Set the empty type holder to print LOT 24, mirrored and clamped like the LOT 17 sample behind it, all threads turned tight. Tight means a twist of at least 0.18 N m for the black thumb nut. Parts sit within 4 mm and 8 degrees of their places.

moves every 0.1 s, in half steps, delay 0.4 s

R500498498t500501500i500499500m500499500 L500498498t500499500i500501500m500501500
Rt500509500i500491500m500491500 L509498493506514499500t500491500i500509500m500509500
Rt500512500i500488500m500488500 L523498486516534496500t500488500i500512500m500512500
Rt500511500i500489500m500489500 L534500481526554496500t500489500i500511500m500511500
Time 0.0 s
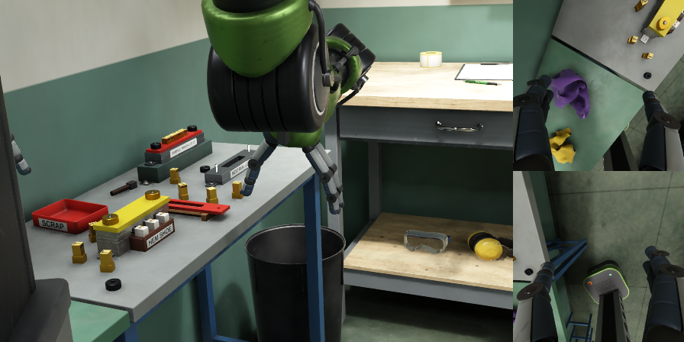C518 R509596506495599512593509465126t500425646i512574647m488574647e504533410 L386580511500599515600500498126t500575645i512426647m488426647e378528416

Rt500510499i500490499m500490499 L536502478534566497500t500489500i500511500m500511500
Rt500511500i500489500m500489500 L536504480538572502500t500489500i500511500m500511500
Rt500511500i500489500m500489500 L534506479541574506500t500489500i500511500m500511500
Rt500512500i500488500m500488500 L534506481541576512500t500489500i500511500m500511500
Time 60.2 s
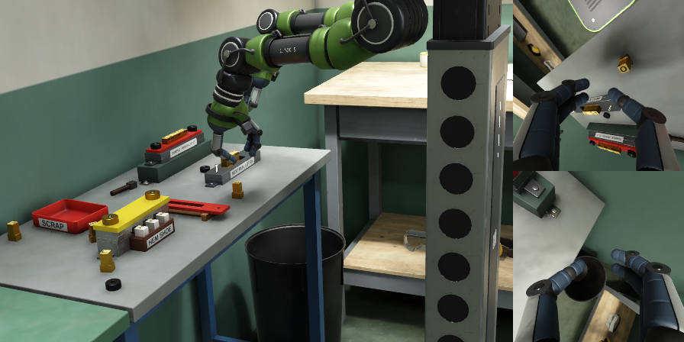C518 R485607733453582532487457589037t500472645i512527647m488526646e573539674 L485611619519588543412535468026t500522645i512479646m488479647e556536549

hold
L500502496
hold
hold
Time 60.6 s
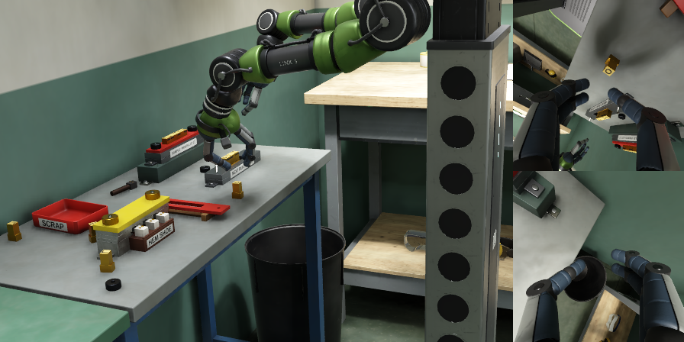C518 R485607733453582532487457589037t500472645i512527647m488526646e573539674 L483614616525587543404528500026t500522645i512479646m488479647e559536553

hold
L500522498500498500500
L500542498500494500500
L500552498t500496499i500502499m500503499
L500546500t500497500i500503500m500503500
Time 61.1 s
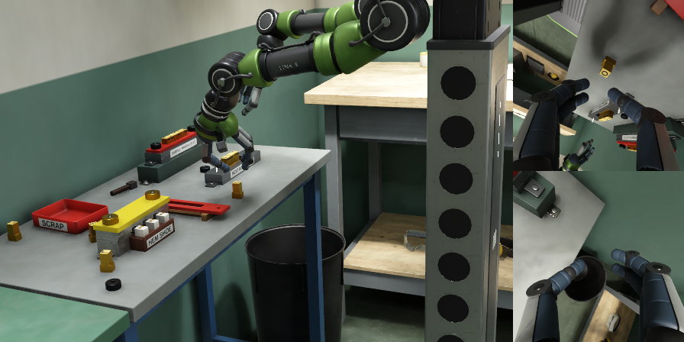C518 R485607733453582532487457589037t500472645i512527647m488526646e573539674 L482615615525587543403526504026t500522645i512479646m488479647e559536555

L502532500t500496500i500504500m500504500
L502522498t500496501i500504501m500504501
Lt500496500i500504500m500504500
Lt500495500i500505500m500505500
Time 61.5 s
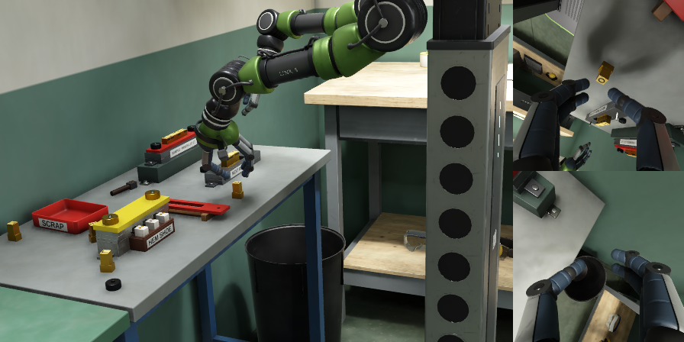C518 R485607733453582532487457590037t500472645i512527647m488526646e573539674 L482620615524587543403526502025t500522645i512479646m488479646e558536555

Lt500495500i500505500m500505500
L502500500t500495500i500505500m500505500
Lt500501500i500500499m500505500
Lm500505500
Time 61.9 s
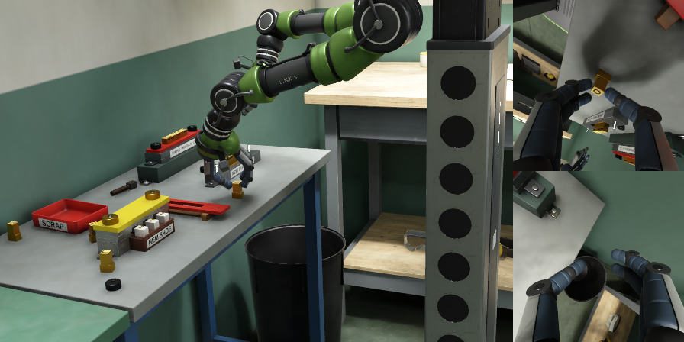C518 R485607733453582532487457589037t500472645i512527647m488526646e573539674 L482625615524587543403526501016t500517646i512484647m488484647e557537556

Lt500501499i500500499m500505500
Lt500499500m500503500
Lt500495499i500503500m500502499
Lt500492498i500505499m500503498
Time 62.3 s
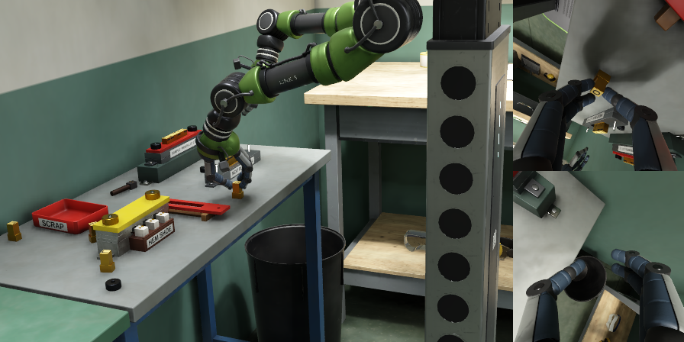C518 R485607733453582532487457589037t500472645i512527647m488526646e573539674 L482625615524587543403526501009t500514646i512486647m488489647e556537556

hold
Li500507498m500504498
L501478512502500504500
L501444536505498512500
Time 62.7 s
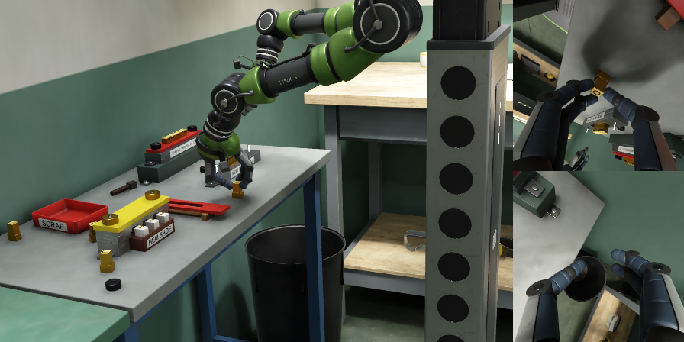C518 R485607733453582532487457589037t500472645i512527647m488526646e573539674 L482625615524587543403526501008t500514646i512485646m488493647e556537556

L502416566510496521500m500502499
L503406592515496529500
L505410614519496530500t500493497i500508497m500503499
L504418630521498526500t500492497i500509497
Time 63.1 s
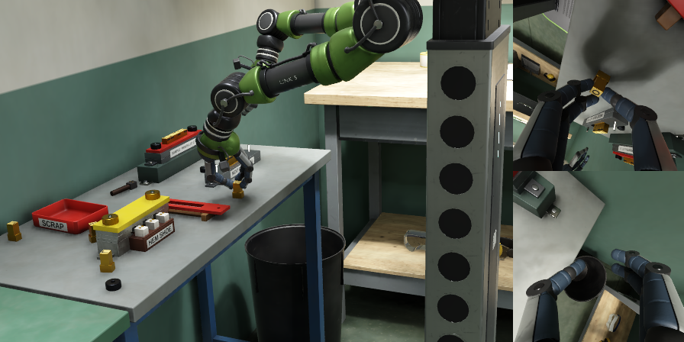C518 R485607733453582532487457589037t500472645i512527647m488526646e573539674 L482624616523587544403525501005t500512645i512485647m488494646e557537556

L506430642516502517500
L505446652506506503500
L505474652495510494500i500510496
L506512648485510491500
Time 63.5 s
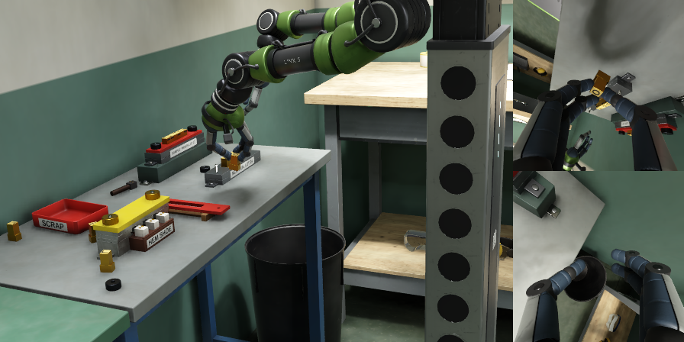C518 R485607733453582532487457589037t500472645i512527647m488526646e573539674 L481610629510586549401511500005t500512645i512486647m488495646e556536548

L508550622481510494500
L508582584486506497500
L506582544492504501500
L506554516
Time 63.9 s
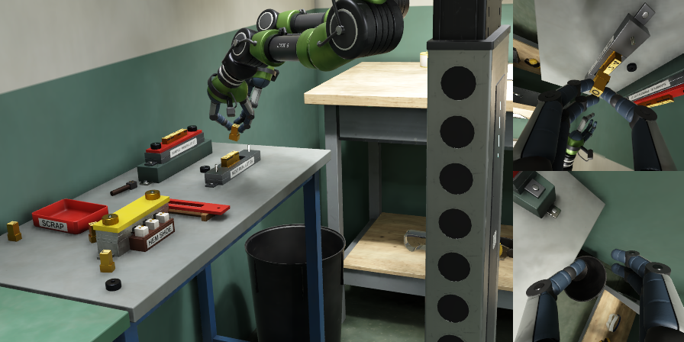C518 R485607733453582532487457589037t500472645i512527647m488526646e573539674 L482601654506584553400505503004t500512645i512486647m488495646e544539554

hold
hold
L500500496
hold
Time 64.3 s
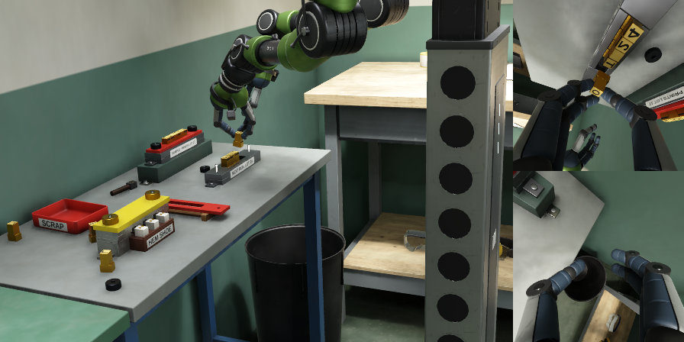C518 R485607733453582532487457590037t500472645i512527647m488526646e573539674 L483612671511589545401509507004t500512645i512486647m488495646e533540570

L500500498498500500500
L498502498496500500500
L498506496494500503500
L495508494492500503500
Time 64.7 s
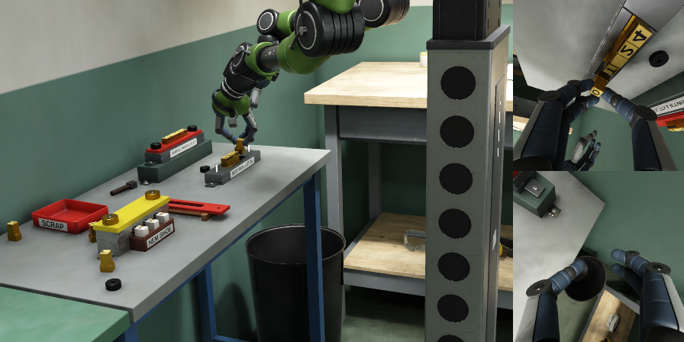C518 R485607733453582532487457589037t500472645i512527647m488526646e573539674 L483615672511589545401508508004t500512645i512486647m488495646e532540571

L495510492490498503500
L497510494i500510496m500502500
L500512496
L502508498498500500500
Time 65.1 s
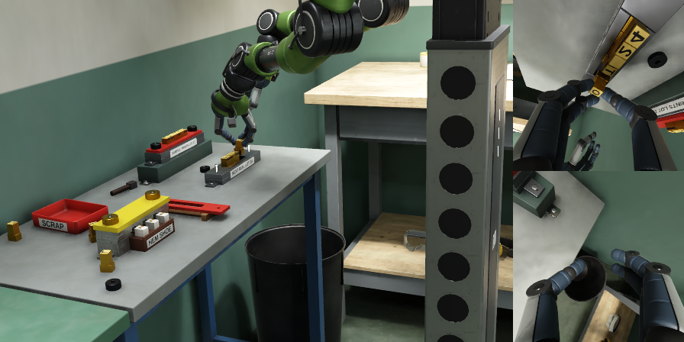C518 R485607733453582532487457590037t500472645i512527647m488526646e573539674 L482616672510590543401508507004t500512645i512486647m488495646e532540572

L502504498
L500504498497500494500
L498506500495500488500
L494508501492500483500
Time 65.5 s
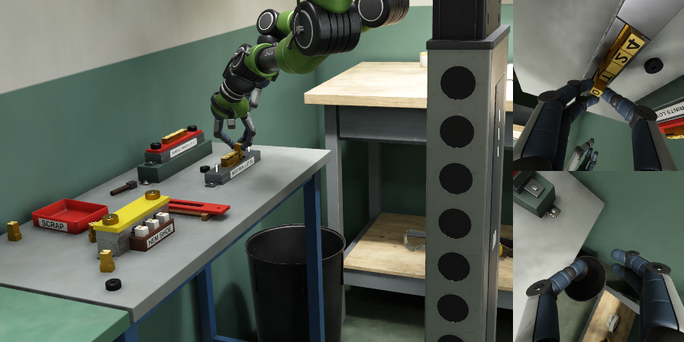C518 R485607733453582532487457590037t500472645i512527647m488526646e573539674 L482618671509591539400507506004t500512645i512486647m488495646e531540574

L492510501490502481500
L492510501490504481500
L492510499493504485500
L494510497497504488500
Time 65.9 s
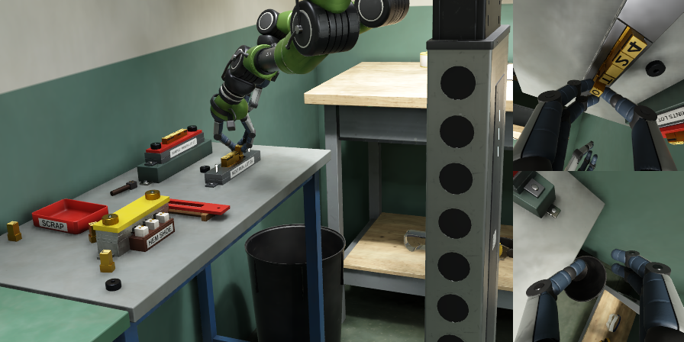C518 R485607733453582532487457590037t500472645i512527647m488526646e573539674 L482619671511592538401510506004t500512645i512486647m488495646e530540575

L497510494501504494500
hold
L502498498500500500500i500512495m500501499
hold
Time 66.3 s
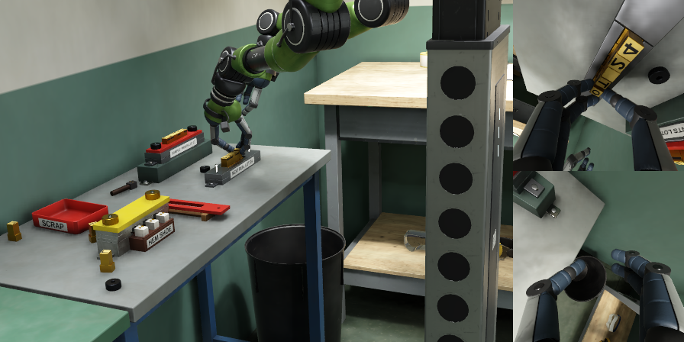C518 R485607733453582532487457590037t500472645i512527647m488526646e573539674 L480622671522592533402521507004t500512645i512486647m488495646e527539581

hold
hold
Li500510496m500501500
hold
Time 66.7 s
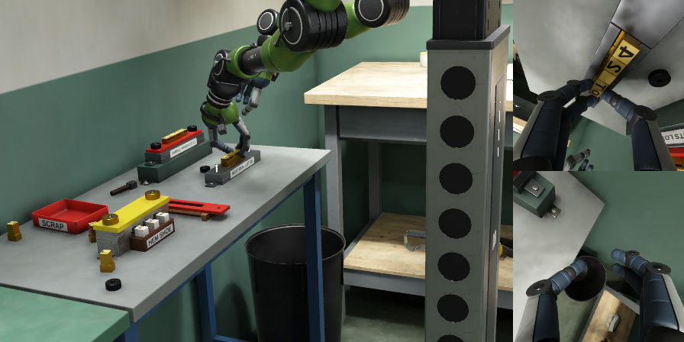C518 R485607733453582532487457589037t500472645i512527647m488526646e573539674 L480622671525591533403524508004t500511645i512485646m488495646e526538581

Lt500494498
Lt500498499i500504499m500501500
Lt500501500i500499500m500499500
Lt500502500i500498500m500498500
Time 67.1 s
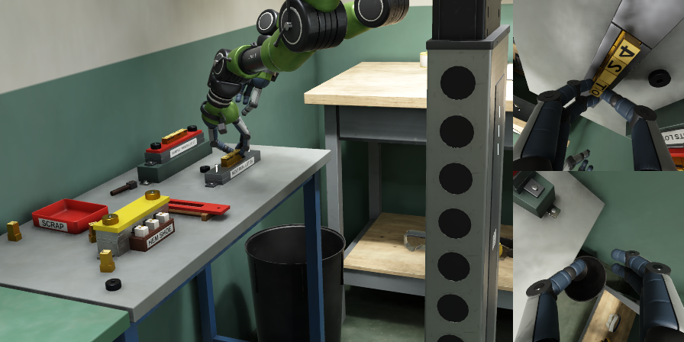C518 R485607733453582532487457590037t500472645i512527647m488526646e573539674 L480622671525591532403524508004t500511645i512485646m488495646e526538581

Lt500503500i500497500m500496500
Lt500504500i500497500m500495500
Lt500508500i500492500m500486500
Lt500507500i500495500
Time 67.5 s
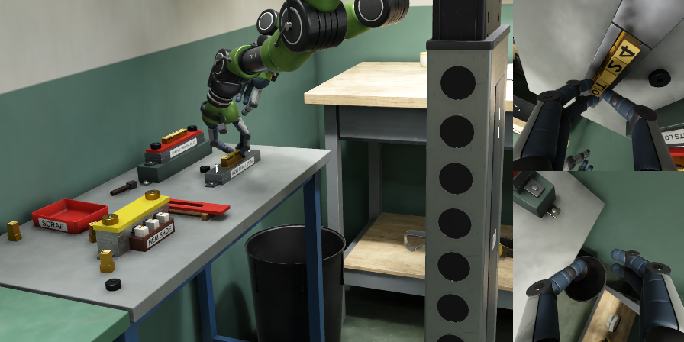C518 R485607733453582532487457590037t500472645i512527647m488526646e573539674 L480622671525591532403523508005t500512645i512484647m488495646e526538581

Li500498500
Li500501500
Lt500501500
L500498500i500501500m500499500
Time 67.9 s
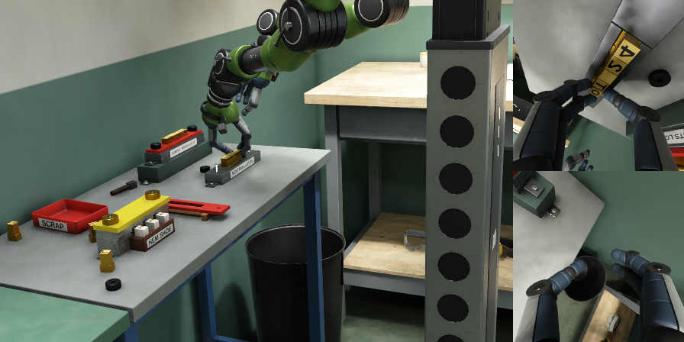C518 R485607733453582532487457590037t500472645i512527647m488526646e573539674 L480622671525591532403523508015t500517645i512480647m488489646e526538581

L500496500
L500488498
L502480496498498500500
L501466486494484499500
L498452474486464497500
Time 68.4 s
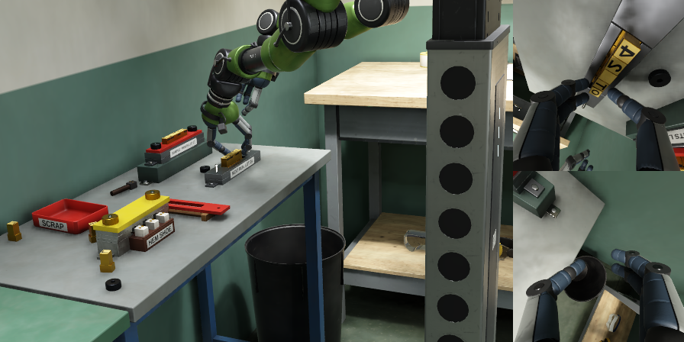C518 R485607733453582532487457590037t500472645i512527647m488526646e573539674 L480622671525591532403523508026t500522645i512478647m488479646e526538581

L491446451484444500500
L487448429484432506500
L483454407489424511500
L480460393494422519500
